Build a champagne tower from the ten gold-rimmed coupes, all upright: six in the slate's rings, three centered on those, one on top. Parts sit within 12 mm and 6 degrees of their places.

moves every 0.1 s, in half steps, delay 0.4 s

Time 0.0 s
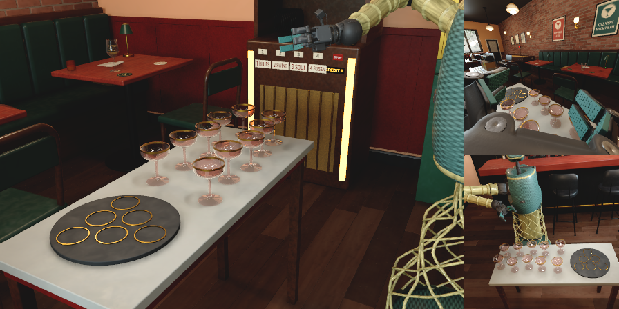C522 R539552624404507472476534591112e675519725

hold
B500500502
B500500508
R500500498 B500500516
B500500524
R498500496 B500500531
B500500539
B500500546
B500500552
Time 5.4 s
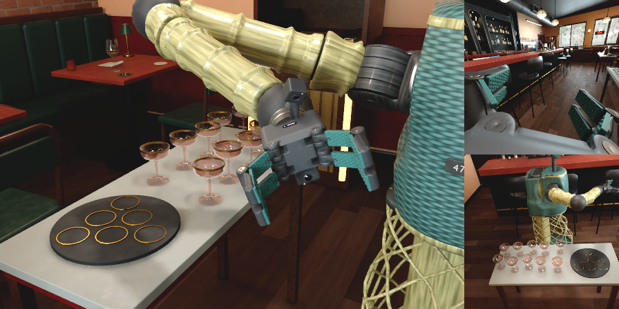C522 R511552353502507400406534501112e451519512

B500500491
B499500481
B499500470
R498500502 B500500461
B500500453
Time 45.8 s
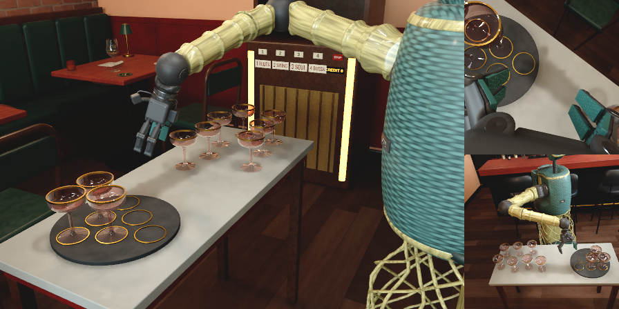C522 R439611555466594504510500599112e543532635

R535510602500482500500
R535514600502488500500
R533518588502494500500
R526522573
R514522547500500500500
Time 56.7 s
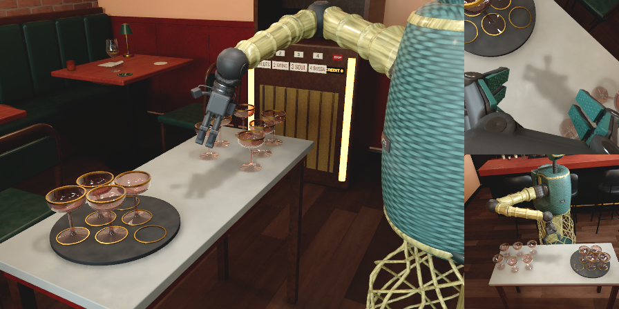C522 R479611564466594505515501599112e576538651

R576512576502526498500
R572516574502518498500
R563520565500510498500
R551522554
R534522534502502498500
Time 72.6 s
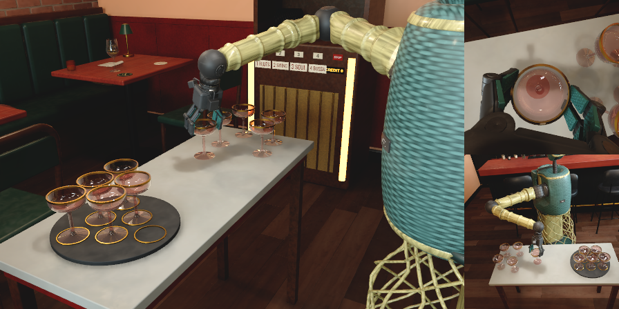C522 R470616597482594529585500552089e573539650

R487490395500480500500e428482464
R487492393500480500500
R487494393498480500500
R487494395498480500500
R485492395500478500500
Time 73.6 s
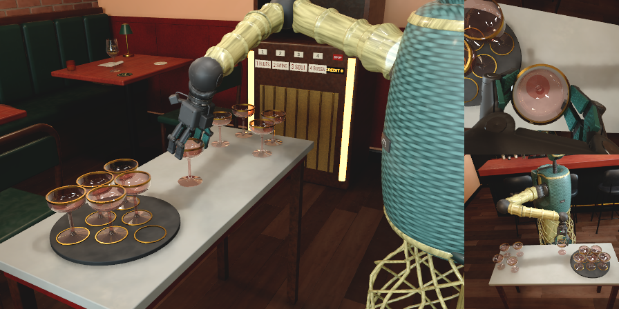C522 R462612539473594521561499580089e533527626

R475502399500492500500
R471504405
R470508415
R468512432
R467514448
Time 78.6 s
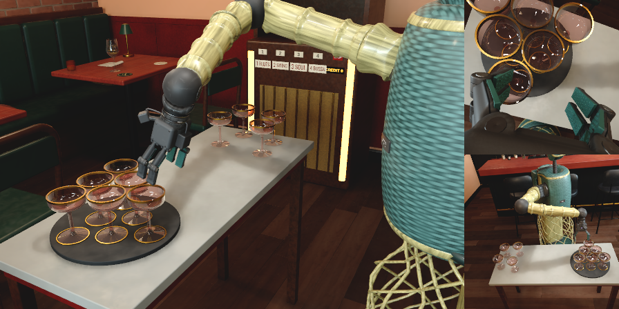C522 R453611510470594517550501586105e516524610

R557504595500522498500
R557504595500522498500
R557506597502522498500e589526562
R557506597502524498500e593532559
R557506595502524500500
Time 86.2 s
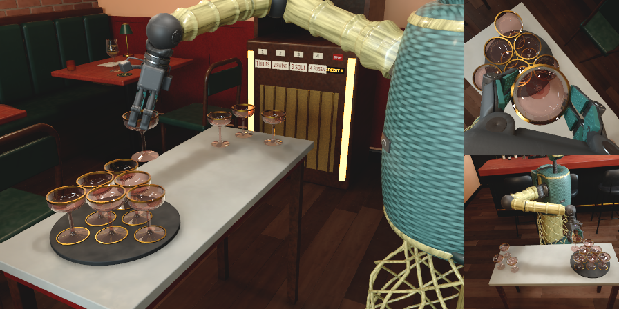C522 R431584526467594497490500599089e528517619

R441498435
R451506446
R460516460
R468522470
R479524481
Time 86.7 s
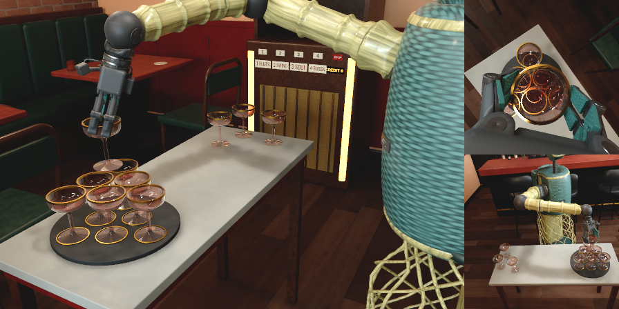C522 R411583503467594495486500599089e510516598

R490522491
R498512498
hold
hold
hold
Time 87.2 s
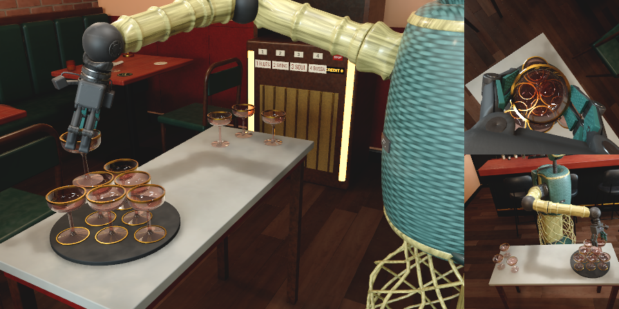C522 R405589497467594495486500599089e503519589

R500500500
R500504500
R500508500
R502510502
R502510502
R500508500
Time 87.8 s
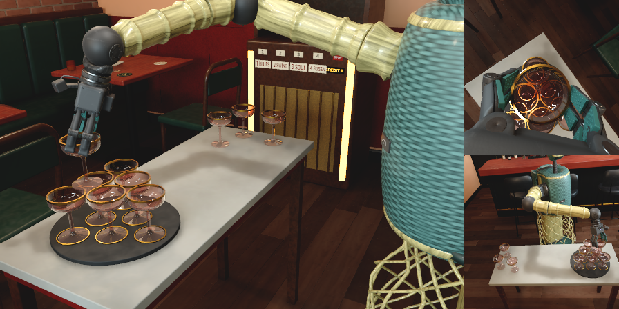C522 R405589497467594495486500599089e503520590

R500508500
hold
hold
hold
R500500498500500500513
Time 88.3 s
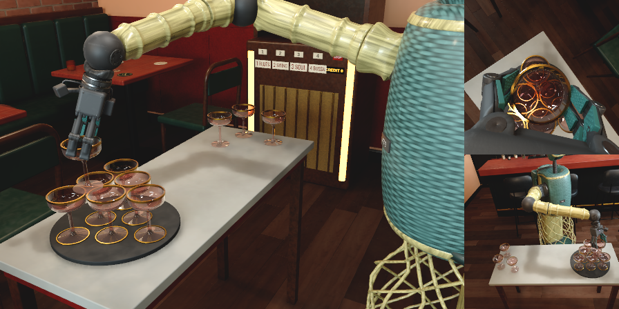C522 R405592498467594495486500599089e503521590

hold
hold
hold
hold
hold
R502486500
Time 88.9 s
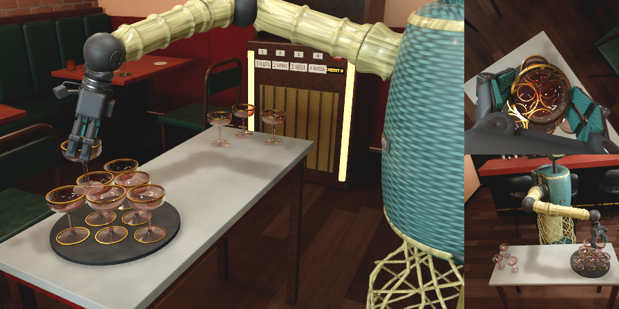C522 R405593498467594495486500599102e503521590

R502472500
R502460502
R504458508
R513464523
R522476543e526496539
R533488564e539504560
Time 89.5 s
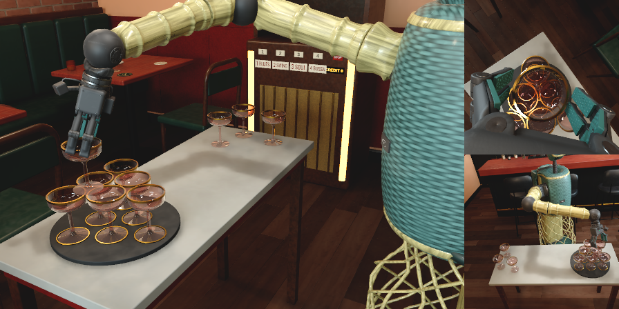C522 R405589498467594495486500599102e504519590

R540496582500502500500e550504572
R547504592500504500500e558506577
R551510594500506500510e562510577
R551516596500508500500e566514575
R549520598500512498500e566514569
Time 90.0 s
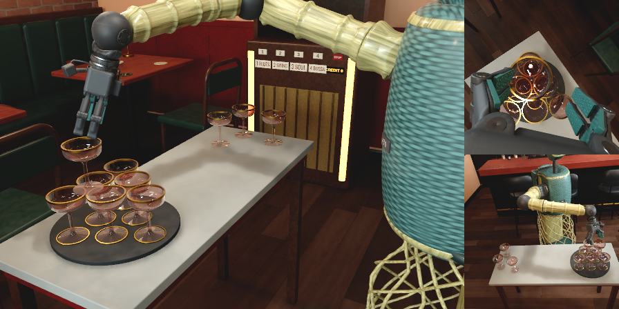C522 R411582509466594495486500599102e513517603

R549520598500516498500e565518565
R549520596502518500500
R549522596502520500500
R549524596500520498500
R549524596500520498500
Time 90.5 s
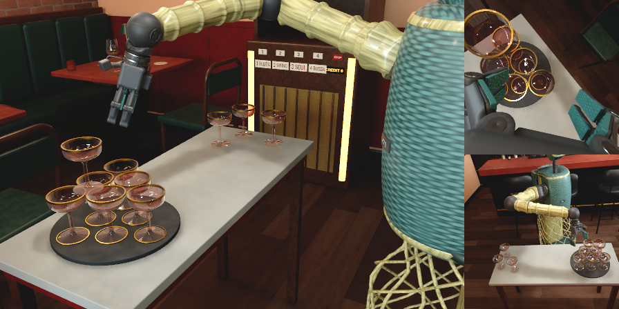C522 R424586536466594497494501600112e531521623

R551526596502520500500
R549524594502520500500e575532548
R549524594500520500500
R549526596500520500500
R551526596502520500500
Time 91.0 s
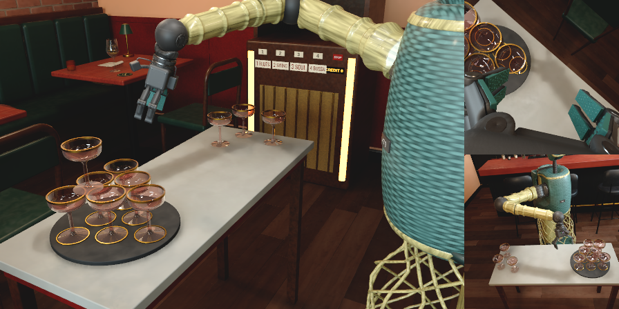C522 R438592562466594504513501599112e551526638

R549524594502520500500
R549524594500520500500
R549526594500520498500
R551526596502520498500
R549524594502520500500
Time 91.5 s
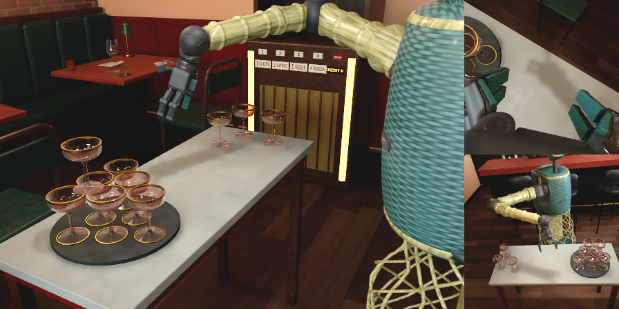C522 R451599589466594511531500595112e573536649

R549524594502518500500
R551526596502516500500
R549526596500512500500
R549524594500508500500
R549526592502506500500
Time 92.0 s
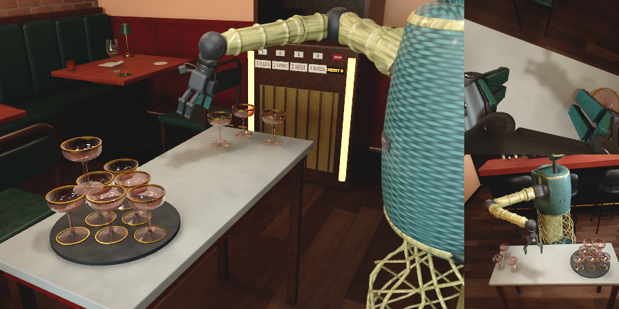C522 R466607618469594517550500587112e594545655

R544528586502504500500
R540528576
R529522553
R515516527
R506508510
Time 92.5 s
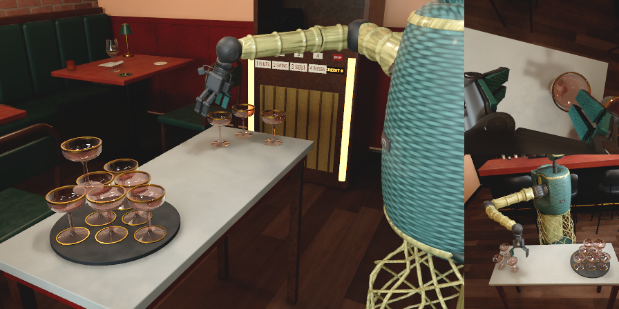C522 R479615643471594519556500583112e614556657

hold
hold
hold
hold
hold
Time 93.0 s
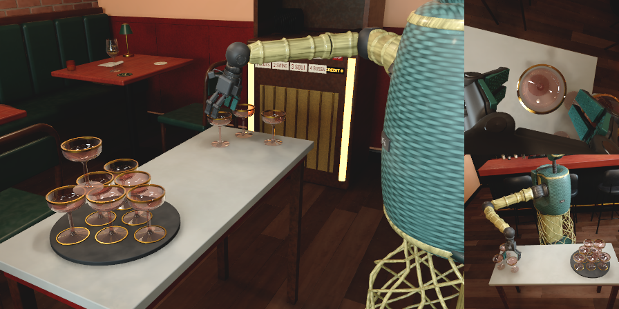C522 R484619652471594519556500583112e619559656

R498496492
R497496490
hold
hold
hold
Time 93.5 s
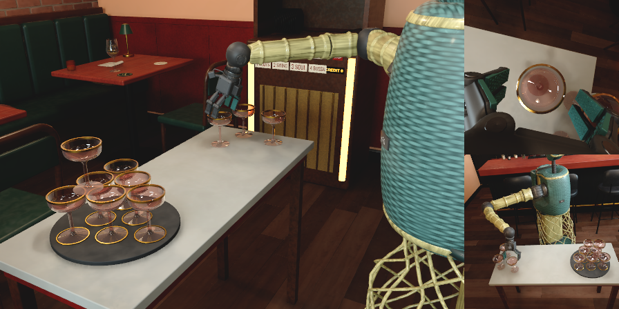C522 R484619652471594520556500583112e619559656

hold
hold
R500506502
R500510504
R500512506
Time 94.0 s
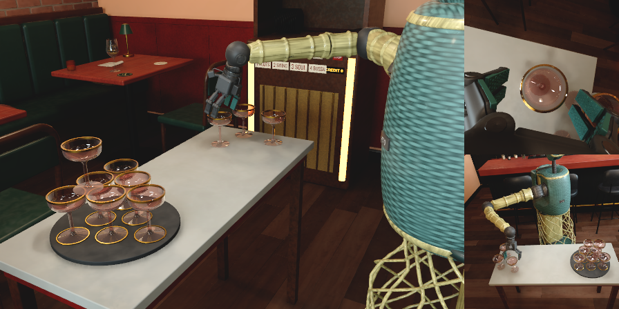C522 R483618651471593520556500583112e619558656

R500512506500500500495
R498512504
R498510502
R498508500500500500492
R498508498
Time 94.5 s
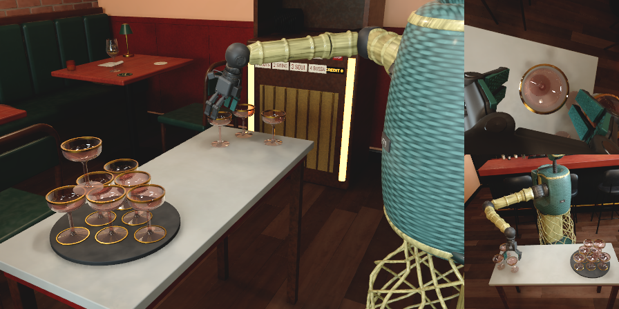C522 R483620651471594520556500583112e619559656

R498508496
R498508496
R498506498
hold
R500500496
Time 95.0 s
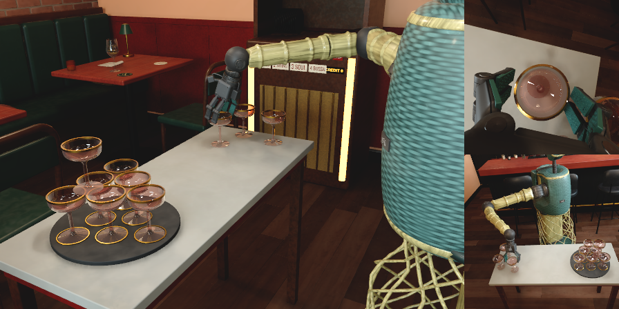C522 R482624653471594520556500583099e618558656

R500498496500500500487
hold
hold
hold
hold
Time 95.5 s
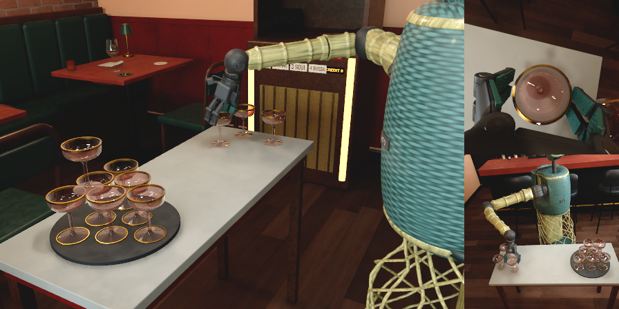C522 R482625653471594520556500583099e617558657

R500500498500500500494
hold
hold
hold
hold
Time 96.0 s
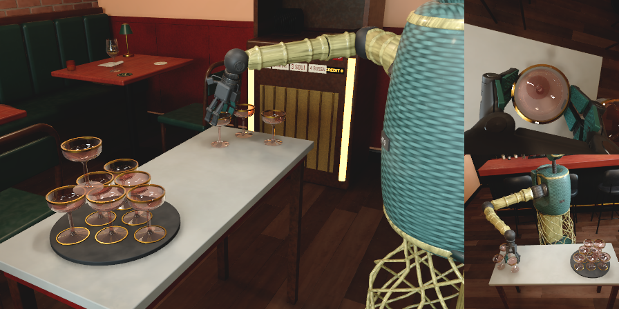C522 R482625652471594520556500583090e617558657

R502502500
R502502504
R502504506
hold
R500500500
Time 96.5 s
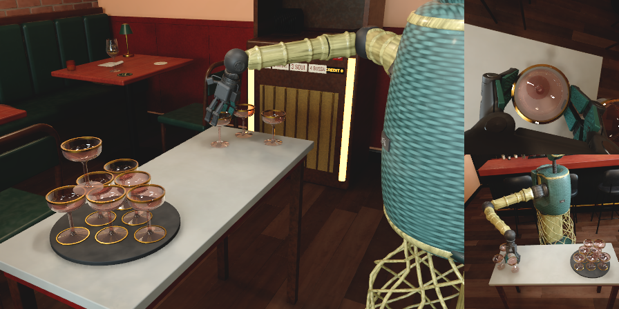C522 R482625652471594520556500583089e617558657

hold
hold
hold
hold
hold
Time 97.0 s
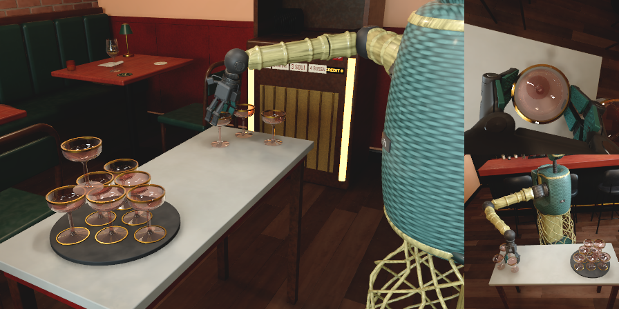C522 R482625653471594520556500583089e618558657

R500488498
R500476494
R491464480
R484460463
R471456437500498500500
R462454416500496500500
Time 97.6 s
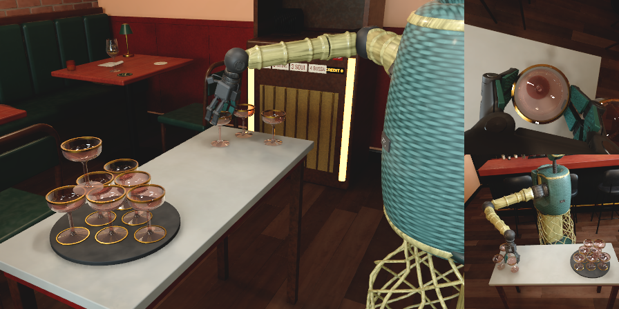C522 R482622652471594519556500583089e618558656

R455454402502490500500
R453458398502482500500
R455460398500472500500
R455464400498466500500
R457468406500464500500
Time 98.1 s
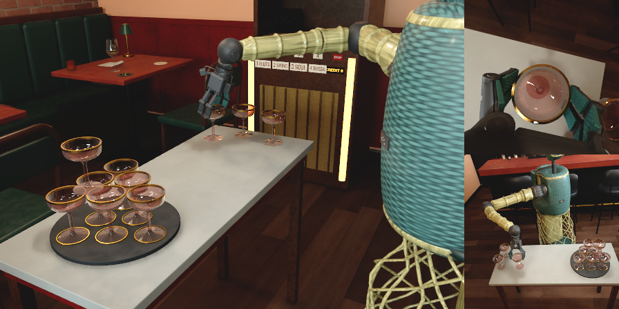C522 R474612637470594519553500585089e607551657

R458472412500462500500
R460474416498462500500
R460474418498462502500
R460476422498462502500e449480487
R460478424498464500500
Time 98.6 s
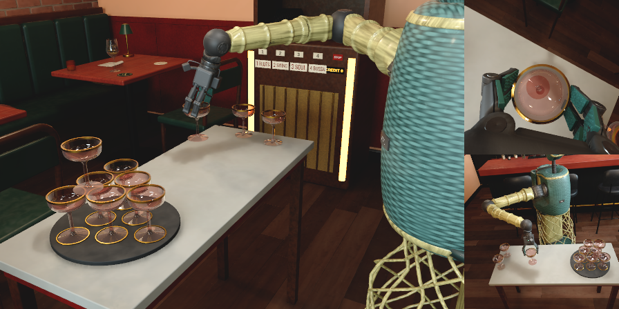C522 R462602610466594509525499597089e590541654

R460476418498464500500
R459472410500462500500
R459472408500462500500
R459474410500462502500
R458476412500464502500
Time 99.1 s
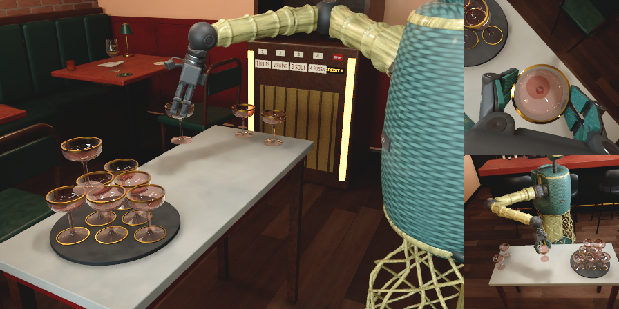C522 R451596587465594496490500599089e574534650

R458478412500464500500e430480463
R455478406500468500500e424484458
R453480400500476500500
R453480398498484502500
R453486400498490502500
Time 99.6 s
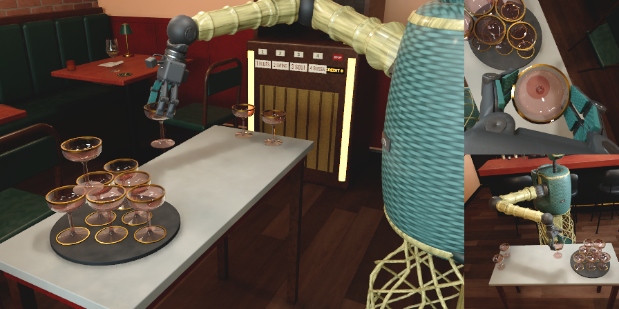C522 R439589563469594485456500590089e555526640

R453492404
R455498408
R460506420
R467512434
R476514455
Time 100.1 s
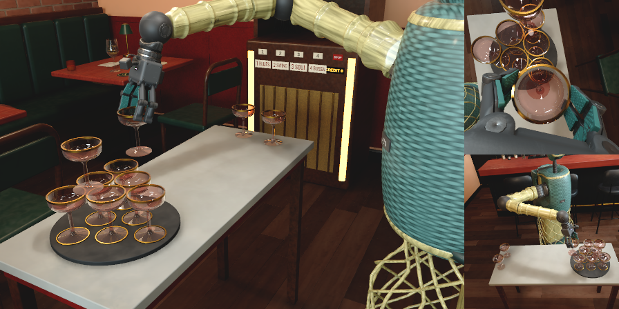C522 R426586536471594480443501582089e534520625

R487512473
R495504490
R500500498
hold
hold
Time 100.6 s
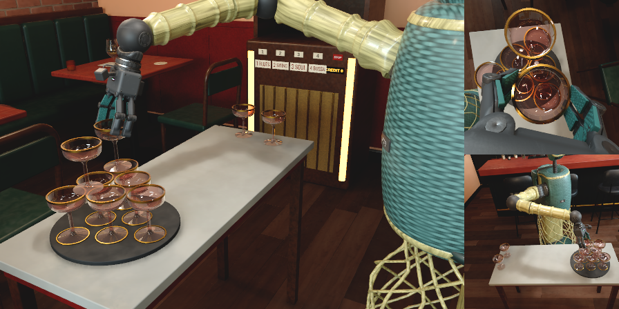C522 R418589519471593480443500582089e522518613

R500500498
R500504496
R500508496
R500510496
R500510496
R500508498
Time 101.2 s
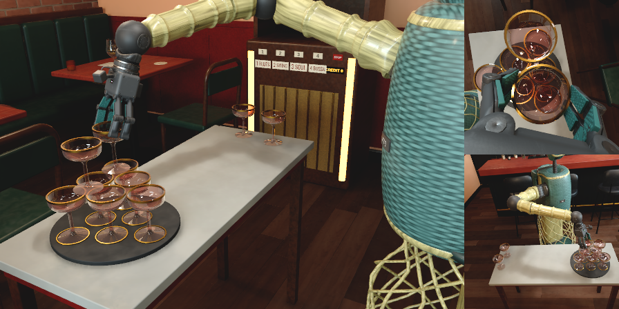C522 R418589519471593480443500582089e521518613

R500506498
hold
hold
R500502500500500500512
hold
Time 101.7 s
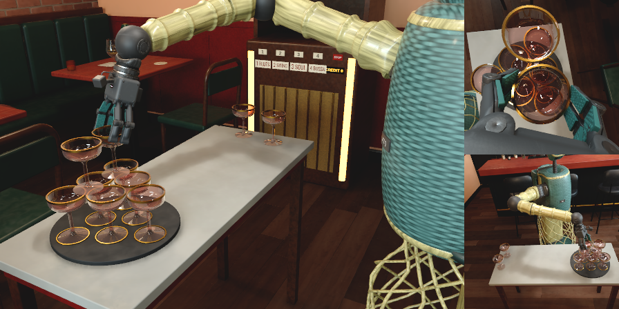C522 R417592519471593479443500582089e520519612

hold
R502498498
hold
hold
hold
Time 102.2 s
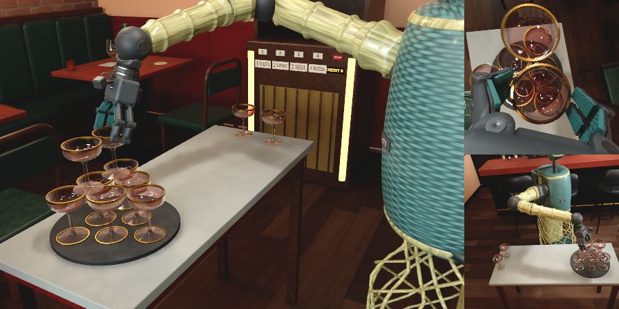C522 R417592519471593480443500582102e520519612

R500488500
R500474500e502496500
R502464502e506494504
R506464506
R519474521
R534486538
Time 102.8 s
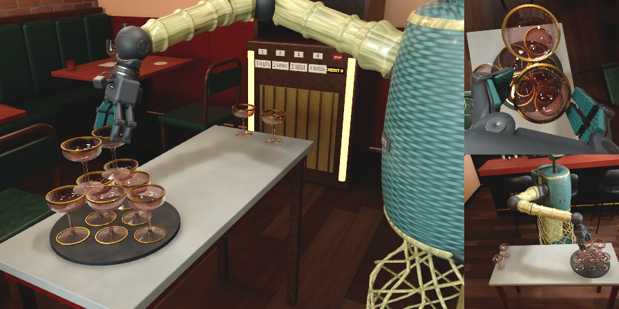C522 R418591519471593480443500582102e521519613

R551498559
R564508571500502500500
R568512579500506500500
R570512579502510498510
R570516579502516498500
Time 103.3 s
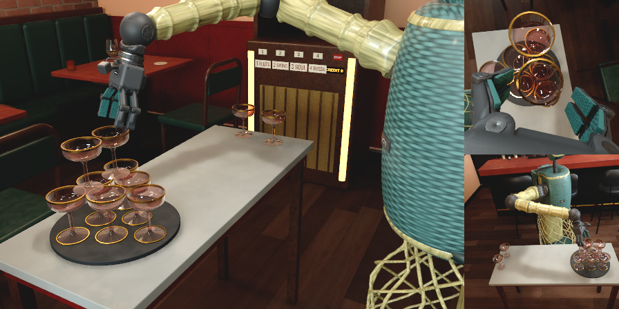C522 R423584525470593480443500582102e529518620

R568518581500522498500e583528558
R568518581500526498500e585532554
R568520581500530498500
R568520579502534498500
R568520577502536498500
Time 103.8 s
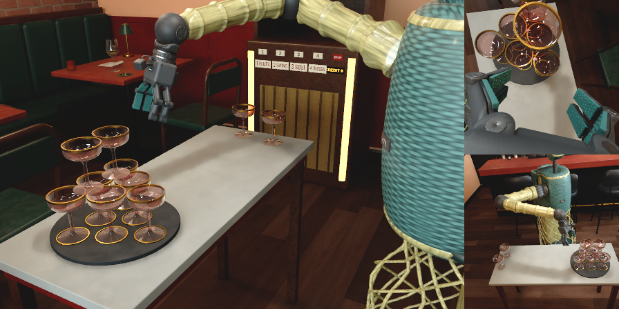C522 R442588546468593483452500588112e552523638

R568520577502538498500
R566520577500538498500
R566520577500536498500
R566522579502536498500
R566522579502538498500
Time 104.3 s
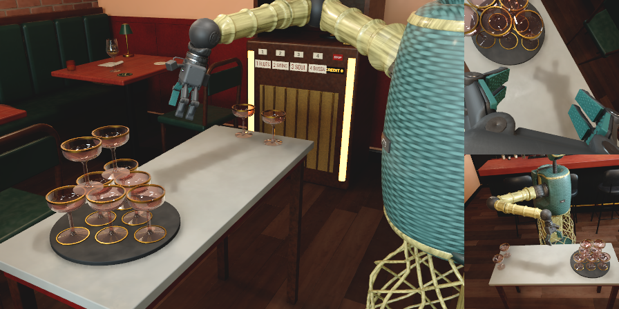C522 R460593568465594493480500598112e575532649

R566520577500538498500
R568520577500536498500
R568522579502536498500
R566522579502538498500
R566520579502538498500
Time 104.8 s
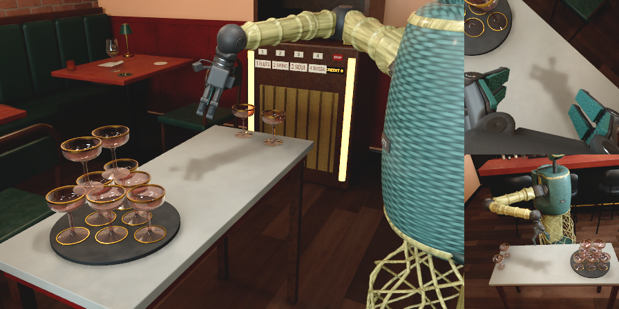C522 R478599590466594505515501599112e600545656

R568520579502536498500e584554494
R568522579500536498500e584548490
R568522579500534498500
R570522581502532498500
R570520581502528498500
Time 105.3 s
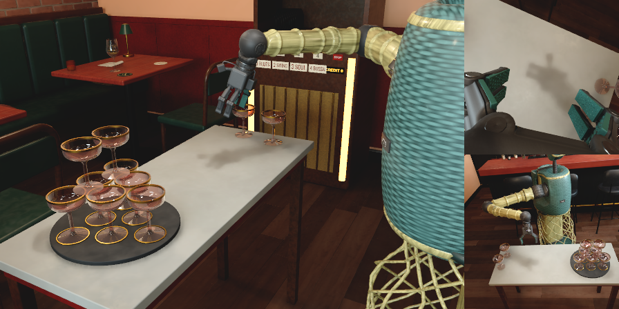C522 R497605611470594516547501588112e623562656

R570520581502522500500
R568522581502516500500
R568524581502512498500
R562524573
R555524563
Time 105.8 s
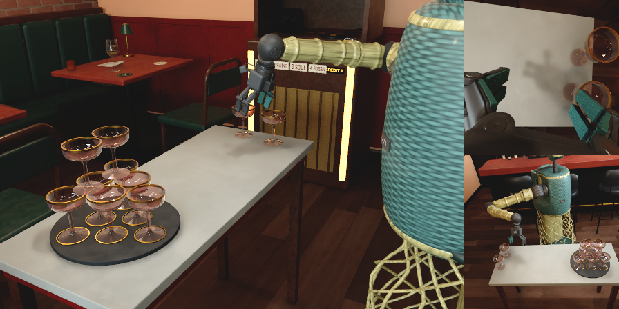C522 R516611633476594523570501571112e647576650

R538520544
R521516523
R508508510
hold
hold
